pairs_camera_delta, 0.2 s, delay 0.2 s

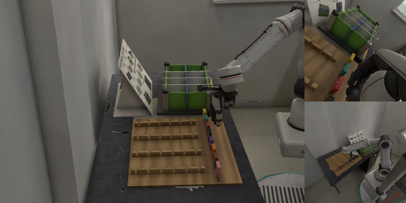R 279 76 1788, 3 90 44, 0 -44 90, 23, tips 21 43 176, 34 86 178, 9 89 177, -14 60 80, -31 59 72. Base. Camera 941, -3 -90 -43

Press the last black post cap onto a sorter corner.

position x=-3 y=-65 z=+67 rotation rx=+0.4 ry=+1.1 rz=+0.5 grip=-15 thumb thumb_x=+3 thumb_y=+15 thumb_z=-4 index index_x=-2 index_y=-9 index_z=-3 middle middle_x=+0 middle_y=-6 middle_z=-2 ring ring_x=+0 ring_y=+0 ring_z=+0 little little_x=+1 little_y=+0 little_z=+0 | base forward=+0 left=+0 turn_left=+0.0
